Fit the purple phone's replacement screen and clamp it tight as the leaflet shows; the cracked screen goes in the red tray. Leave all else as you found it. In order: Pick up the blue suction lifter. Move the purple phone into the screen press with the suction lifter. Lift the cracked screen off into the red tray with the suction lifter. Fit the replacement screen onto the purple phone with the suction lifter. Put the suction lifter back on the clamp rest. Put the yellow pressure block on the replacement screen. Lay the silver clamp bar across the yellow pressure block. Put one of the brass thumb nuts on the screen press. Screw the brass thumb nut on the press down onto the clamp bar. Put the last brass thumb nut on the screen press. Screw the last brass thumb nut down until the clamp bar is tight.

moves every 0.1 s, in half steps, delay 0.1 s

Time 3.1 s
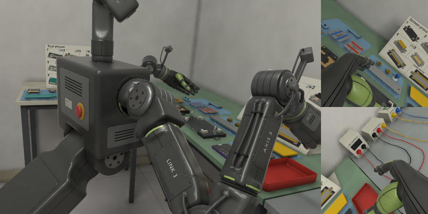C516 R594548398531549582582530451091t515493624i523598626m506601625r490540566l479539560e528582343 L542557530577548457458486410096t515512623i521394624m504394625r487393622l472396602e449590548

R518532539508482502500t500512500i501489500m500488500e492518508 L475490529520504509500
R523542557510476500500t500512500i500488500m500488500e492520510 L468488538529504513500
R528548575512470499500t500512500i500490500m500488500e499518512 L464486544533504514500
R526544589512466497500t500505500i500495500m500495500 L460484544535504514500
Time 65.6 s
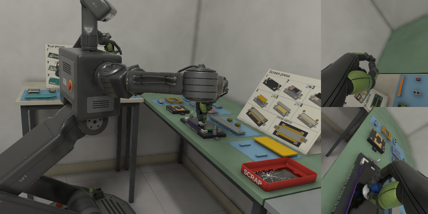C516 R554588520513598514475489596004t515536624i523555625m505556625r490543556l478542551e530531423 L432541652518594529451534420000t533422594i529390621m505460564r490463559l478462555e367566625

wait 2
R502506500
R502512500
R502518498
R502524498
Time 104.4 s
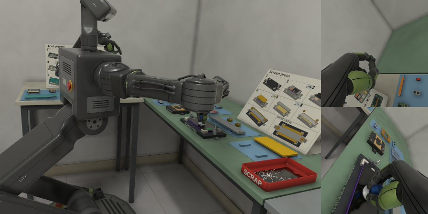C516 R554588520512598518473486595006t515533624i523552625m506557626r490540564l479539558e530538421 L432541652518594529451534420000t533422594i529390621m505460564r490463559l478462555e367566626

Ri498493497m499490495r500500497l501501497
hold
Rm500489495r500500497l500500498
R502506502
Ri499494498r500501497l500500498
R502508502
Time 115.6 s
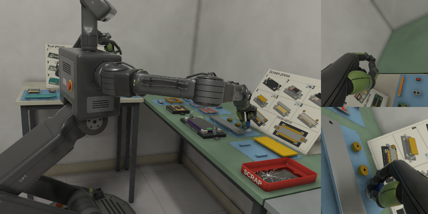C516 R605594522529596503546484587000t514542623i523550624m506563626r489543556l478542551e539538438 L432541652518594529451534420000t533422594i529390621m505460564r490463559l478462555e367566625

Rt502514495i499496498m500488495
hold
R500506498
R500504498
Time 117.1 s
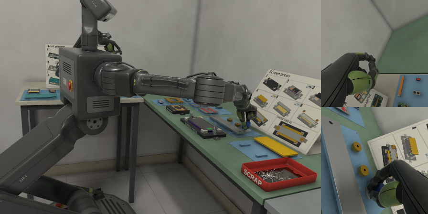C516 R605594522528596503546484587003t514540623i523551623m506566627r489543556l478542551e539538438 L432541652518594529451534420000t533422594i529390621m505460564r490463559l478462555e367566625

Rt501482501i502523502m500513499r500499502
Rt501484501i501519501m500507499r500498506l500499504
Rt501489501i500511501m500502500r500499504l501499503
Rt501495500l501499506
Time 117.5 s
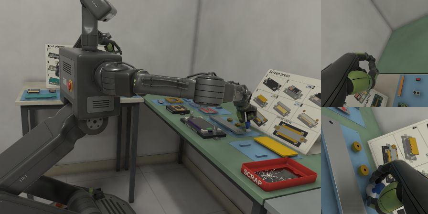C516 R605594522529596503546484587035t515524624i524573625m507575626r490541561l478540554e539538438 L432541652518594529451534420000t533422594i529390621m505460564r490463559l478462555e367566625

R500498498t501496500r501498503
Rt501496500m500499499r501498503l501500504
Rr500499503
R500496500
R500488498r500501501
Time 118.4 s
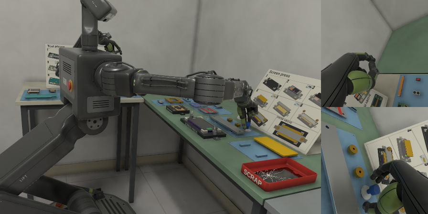C516 R605586522528596503546484587069t515505625i524589626m507589625r490540565l479540559e538535437 L432541652518594529450534420000t533422594i529390621m505460564r490463559l478462555e367566625

R521456435508528504500
R524476419510534504500
R526488415510536506500e476500457
R526494419506536510500e480494469
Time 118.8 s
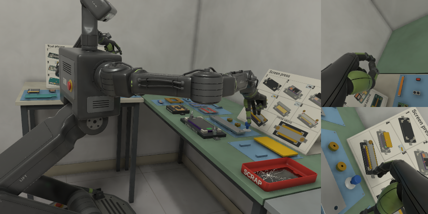C516 R609578508526596502563481575086t515496624i524597626m507597625r490540566l479540559e534535428 L432541652518594529450534420000t533422594i529390621m505460564r490463559l478462555e367566625

R524496423505536514500
R524500427503534516500
R525502429503532520500
R525504433501532522500
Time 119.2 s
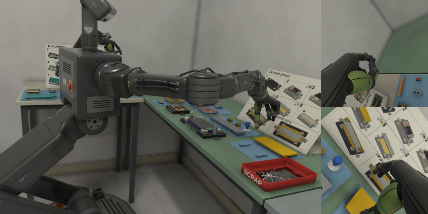C516 R614578491516599500582486555086t515496624i524597626m507597625r490540566l479540559e532534425 L432541652518594529451534420000t533422594i529390621m505460564r490463559l478462555e367566625

R523510439501530520500
R519522447501524518500
R514532459501518514500
R507532480498510508500
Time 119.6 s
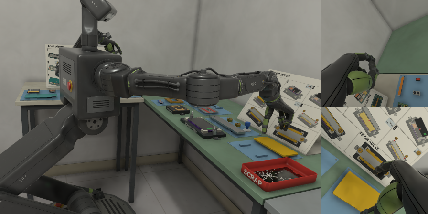C516 R618581478501600500593499538086t515496624i524597626m507597625r490540566l479540559e533535426 L432541652518594529451534420000t533422594i529390621m505460564r490463559l478462555e367566625

R500524494
hold
hold
R500498502
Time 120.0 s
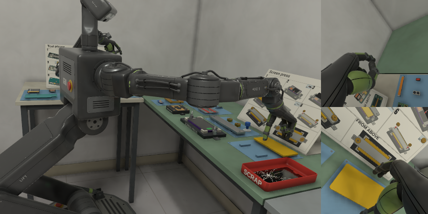C516 R618586477499600499594501535086t515496624i524597626m507597625r490540566l479540559e533536427 L432541652518594529450534420000t533422594i529390621m505460564r490463559l478462555e367566625

hold
hold
hold
R500496502
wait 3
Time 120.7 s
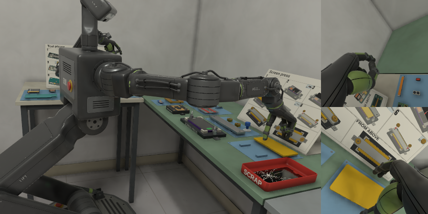C516 R618586477499600499594501535086t515496624i524597626m507597625r490540566l479540559e533536427 L432541652518594529450534420000t533422594i529390621m505460564r490463559l478462555e367566625

R502508504
R502518508502500498500
R502530508
R502538506
R500532504e502504504
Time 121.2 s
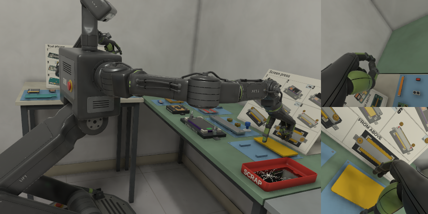C516 R619590478500600500594500535086t515496624i524597626m507597625r490540566l479540559e534537428 L432541652518594529450534420000t533422594i529390621m505460564r490463559l478462555e367566625

R500520500e500496502
R500506500e500500500
Re500502500
hold
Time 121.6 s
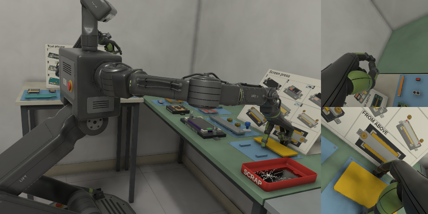C516 R619594479500600500594500535086t515496624i524597626m507597625r490540566l479540559e534537428 L432541652518594529451534420000t533422594i529390621m505460564r490463559l478462555e367565625

Rt500506500i500496500m500495500
hold
Rt500505500i500496500m500495500
Rt499505500i500496500m500495500
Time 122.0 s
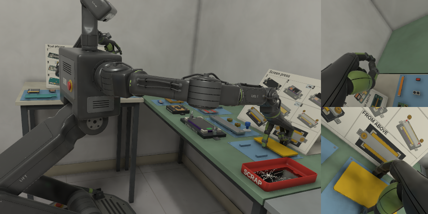C516 R619594479500600500594500535077t516501624i524593626m507593625r490540566l479540559e534537428 L432541652518594529450534420000t533422594i529390621m505460564r490463559l478462555e367566625

Rt499505500m500495500
Rt500505500i500496500m500495500
Rt500499500i500496500m499500500
Rt500504500i499500500m500498500
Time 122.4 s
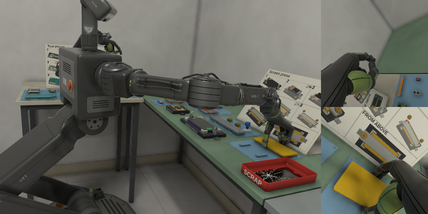C516 R619594479500600500594500535071t515503624i524590626m506590625r490540566l479540559e534537428 L432541652518594529450534420000t533422594i529390621m505460564r490463559l478462555e367566625

Rt500512500i499498500m500495500r500501498l500500499
Rt501519499i500494500m500492499r500500497l500500497
Rt501519499i500492500m500491499
Rt501519499i500490500m500489499r500500497l501500497
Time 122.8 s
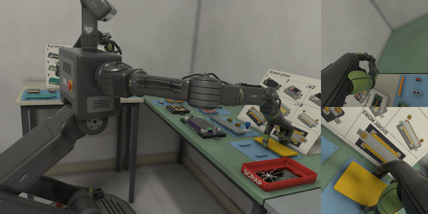C516 R619594479500600500594500535069t515506624i524590625m506590625r490540563l479540557e534537428 L432541652518594529450534420000t533422594i529390621m505460564r490463559l478462555e367566625

Rr500500497
Rr500500497l501501498
Rt500519499r500500497l500500498
hold
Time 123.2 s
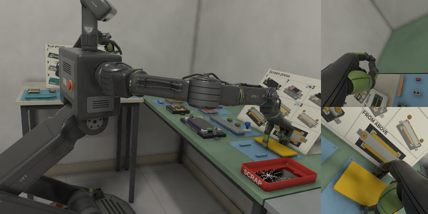C516 R619594479500600500594500535068t515506624i524589625m506590625r491540560l479540554e534537428 L432541652518594529450534420000t533422594i529390621m505460564r490463559l478462555e367566625

R500488500r500501498l500500498
R500472500
R498448500
R492428504502500498500r499501499l500501499
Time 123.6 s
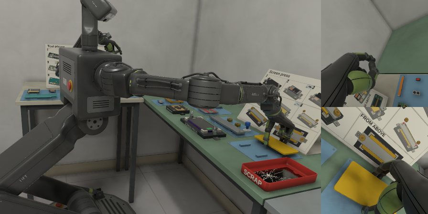C516 R619589479500600500594500535068t515506624i524589625m506590625r491541558l479540552e534536428 L432541652518594529450534420000t533422594i529390621m505460564r490463559l478462555e367566625

R469428522504500492500
R440442539503500484500
R417462554505500476500t501519499r500501499l500501499
R407480561507500476500
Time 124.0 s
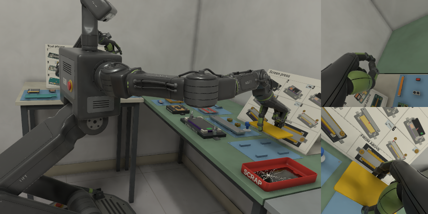C516 R608577486512599503593488535068t515506624i524589625m506590625r490542557l478541551e529535420 L432541652518594529450534420000t533422594i529390621m505460564r490463559l478462555e367566625

R405490563507500480500
R407494565505500486500e492500490
R407498567e504492506
R407500567e515488519
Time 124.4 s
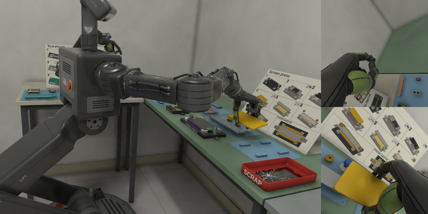C516 R588576500523597506591476534068t515506624i524589625m507590625r490542556l478542551e526535417 L432541652518594529451534420000t533422594i529390621m505460564r490463559l478462555e367566625

R411502564498500510500e526484537
R411504564495500518500e532476546
R413508566493500524500
R417510564493500526500
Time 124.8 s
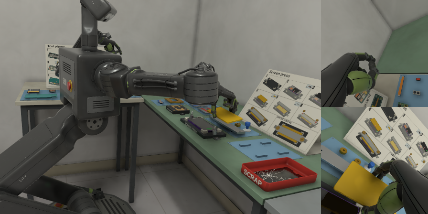C516 R569577514513599503593487534068t515506624i524589625m507590625r490542556l478542551e533531427 L432541652518594529451534420000t533422594i529390621m505460564r490463559l478462555e367566626

R432522551495500522500
R452532534497498516500
R475534517498498510500
R492526504
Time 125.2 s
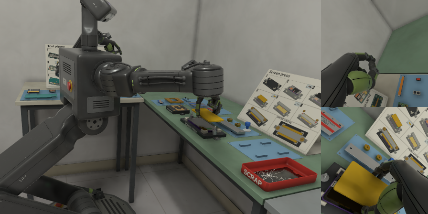C516 R557583522500600500594500535068t515506624i524589625m507590625r490542556l478542551e537530436 L432541652518594529451534420000t533422594i529390621m505460564r490463559l478462555e367565626

R500514500
hold
hold
hold
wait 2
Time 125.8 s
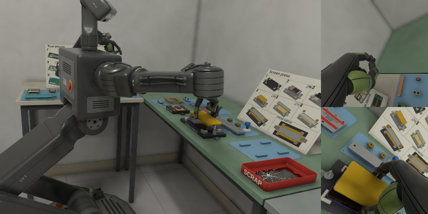C516 R557585522500600501594500535068t515506624i524589625m507590625r490542556l478542551e537531436 L432541652518594529451534420000t533422594i529390621m505460564r490463559l478462555e367566626

R502500498
hold
hold
R500498498
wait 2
R494504498498500498500
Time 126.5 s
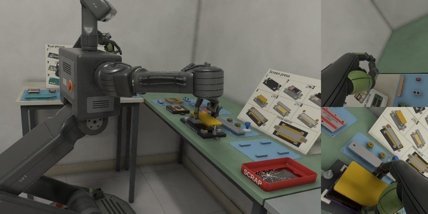C516 R557585521500600501594500535068t515506624i524589625m507590625r490542556l478542551e537531436 L432541652518594529451534420000t533422594i529390621m505460564r490463559l478462555e367566626

R486514499496500496500
R486522499496500496500
R488524499496500498500
R494522498e502498508
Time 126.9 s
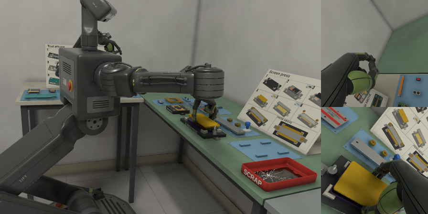C516 R555589521502600498594499535068t515506624i524589625m507590625r490542556l478542551e538532437 L432541652518594529451534420000t533422594i529390621m505460564r490463559l478462555e367566626

R498516498e502500504
Re500500502
hold
hold
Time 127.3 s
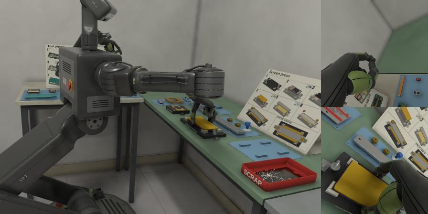C516 R554591521502600497594499535068t515506624i524589625m507590625r490542556l478542551e538532438 L432541652518594529450534420000t533422594i529390621m505460564r490463559l478462555e367566626

hold
Rt501514500i499493500m500492499r500501500
Rt500505500i500498500m500497500
Rt500499500i500501500m500501500r500499500
Rt500497500i500503500m500503500r500499500
Rt500496500i500505500m500505500
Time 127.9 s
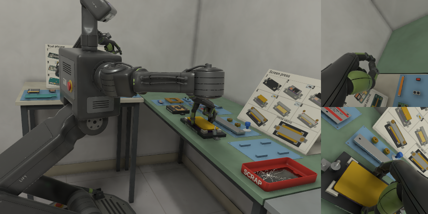C516 R554591521502600497594499535073t515503624i524591625m507591625r490542556l478542551e538532438 L432541652518594529451534420000t533422594i529390621m505460564r490463559l478462555e367565626

Rt500491500i500509500m500509500r500499504l500498504
Rt500493500i500505500m500505500l500499503
Rt500496500r500499507l501498505
R500498500l500500503
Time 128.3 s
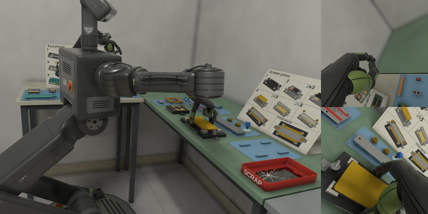C516 R554591521502600497594499535088t515495624i524598625m507598625r490541561l478540555e538532438 L432541652518594529451534420000t533422594i529390621m505460564r490463559l478462555e367566626

R500488500t500501500r500500504l500500503
R502474500t500507500i500494500m500494500r500500503l500499503
R506450502500500498500t500513500i500488500m500488500l501499503
R514434505502500496500t500512500i500488500m500488500
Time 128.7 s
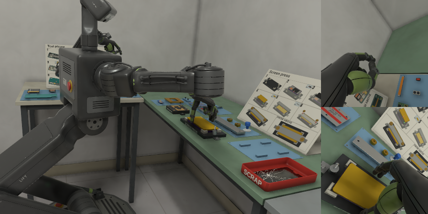C516 R555586521503600497594499535074t515502624i524591625m507592625r490540566l478539559e538530438 L432541652518594529451534420000t533422594i529390621m505460564r490463559l478462555e367566626

R547446522506500494500t500502500i500499500m500499500
R580472540510500492500t501508500i500497500m500497500r500500499l500500499
R598492549506500498500t500501500i500499500m500499500r499500500l500501500e516498541
R600502549502500504500t500508500i500494500m500494500r500500499l500500499e519496555
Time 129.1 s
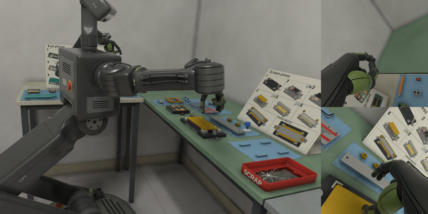C516 R569578529506600502594494535060t515510624i524585625m507586625r490540566l479539559e540528443 L432541652518594529451534420000t533422594i529390621m505460564r490463559l478462555e367566625

R586516542498500508500t500501500i500497500r500500501l500500501e517500555
R566530533496500510500t500505500r500500499l500499500e514508549
R537534516t500499500r500500501l500500501e510510534
R512528503
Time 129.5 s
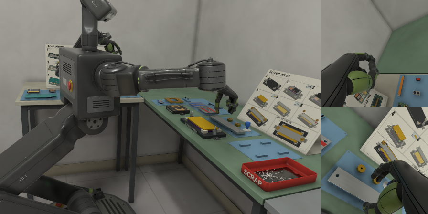C516 R583583536500600500594500535053t515514624i524582625m507582625r490540566l478539559e543529453 L432541652518594529451534420000t533422594i529390621m505460564r490463559l478462555e367565625

R500516498
R500504498
Rt500499500
R500500498
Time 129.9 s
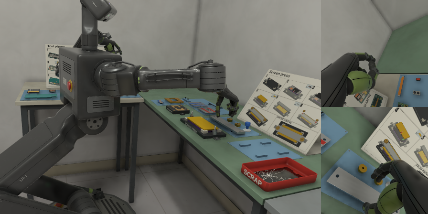C516 R584585536500600500594500535055t515512624i524582625m507582625r490540567l478539560e543530453 L432541652518594529451534420000t533422594i529390621m505460564r490463559l478462555e367566625

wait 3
R498500498
hold
hold
R500498498
hold
R500502498
R502512500
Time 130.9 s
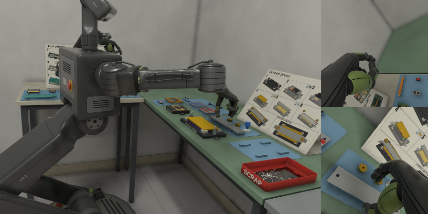C516 R583585536500600500594500535055t515512624i524582625m507582625r490540567l478539560e543530452 L432541652518594529450534420000t533422594i529390621m505460564r490463559l478462555e367566625

R502524500500498502500
R500534500
R500534500
R500526500
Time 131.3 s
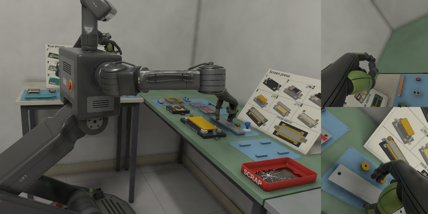C516 R583591536499600500594501535055t515512624i524582625m507582625r490540567l478539560e543533453 L432541652518594529450534420000t533422594i529390621m505460564r490463559l478462555e367566625

R500512500
R500504498
hold
hold
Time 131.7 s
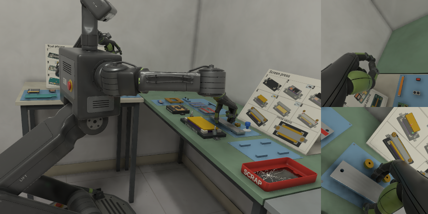C516 R584594536499600500594500535055t515512624i524582625m507582625r490540567l478539560e543534453 L432541652518594529451534420000t533422594i529390621m505460564r490463559l478462555e367566625

Rt500505500i500495500m500495500
hold
Rt500505500i500495500m500495500
Rt500504500i500495500m500495500
Rt500504500i500495500m500495500
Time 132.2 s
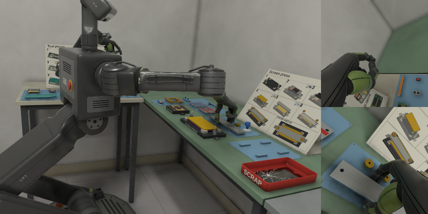C516 R584594536499600500594500535045t515516625i524577626m507577625r490540567l478539560e543534453 L432541652518594529450534420000t533422594i529390621m505460564r490463559l478462555e367566625

Rt500504500i500495500m499500500
Rt500501500i500499500m500499500
Rt501512498i499495499m500494498r500500498l501500498
Rt502523494i499489497m500488496r500500497l501500497
Rt503530491i498485496m499485495r500500497
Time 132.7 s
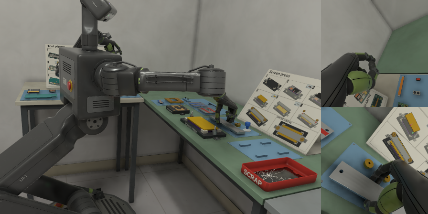C516 R584594536499600500594501535039t515519624i524574625m507574625r490540566l479539559e543534453 L432541652518594529450534420000t533422594i529390621m505460564r490463559l478462555e367566625

Rr500500497l501500497
Rt502529491i498484496m499484495r500500497
Rr500500497l500500498
Rr500500497l500500498
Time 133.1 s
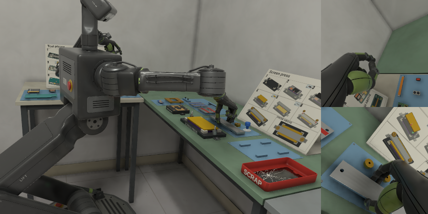C516 R584594536499600500594500535038t515520624i523573625m506573625r490540561l479539555e543534453 L432541652518594529450534420000t533422594i529390621m505460564r490463559l478462555e367566625

hold
R500492498r500501497l500501498
R500482498
R500460500
R498436498m500485495r499501498l500501498
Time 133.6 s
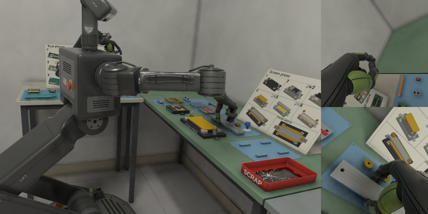C516 R584592536499600500594501535038t515520624i523573625m506573625r490541558l479540553e543533453 L432541652518594529450534420000t533422594i529390621m505460564r490463559l478462555e367566625

R476426491502500496500e491466482
R441438477506500490500
R412460466505500488500r500502499l500501500
R402482459
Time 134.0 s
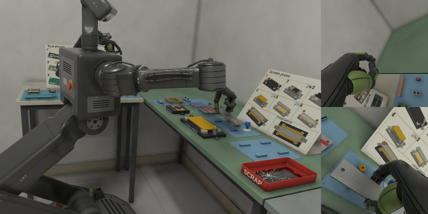C516 R576579533504600503593495535038t515520624i523573625m506573625r490542556l478541551e541528445 L432541652518594529450534420000t533422594i529390621m505460564r490463559l478462555e367566625

R404496461498500502500
R414504466494502510500e491492478
R439508479495500512500e496494490
R467516490e498498498
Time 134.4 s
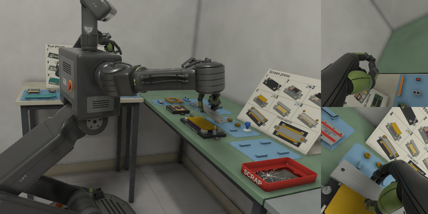C516 R556578526503600502594497535038t515520624i523573625m506573625r490543556l478542551e538527439 L432541652518594529451534420000t533422594i529390621m505460564r490463559l478462555e367565625

R488518495e500504502
R498508498498500502500
hold
hold
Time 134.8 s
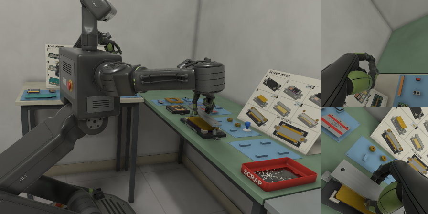C516 R554581525500600500594500535038t515520624i523573625m506573625r490543556l478542551e539528440 L432541652518594529451534420000t533422594i529390621m505460564r490463559l478462555e367566625

hold
Rt501530491i499485497
hold
R502498500
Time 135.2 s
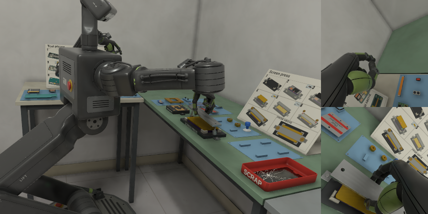C516 R554581525500600500594500535038t515520624i523573625m506573625r490543556l478542551e539528440 L432541652518594529451534420000t533422594i529390621m505460564r490463559l478462555e367566625

hold
hold
hold
R500496500498502496500
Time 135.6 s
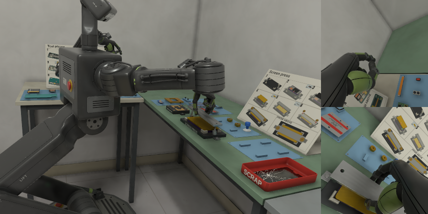C516 R554581525500600500594500535038t514520624i523573625m506573625r490543556l478542551e539528440 L432541652518594529451534420000t533422594i529390621m505460564r490463559l478462555e367566625

R498496500496502494500
R496502500492502492500
R496506500492502492500
R498506500494502496500
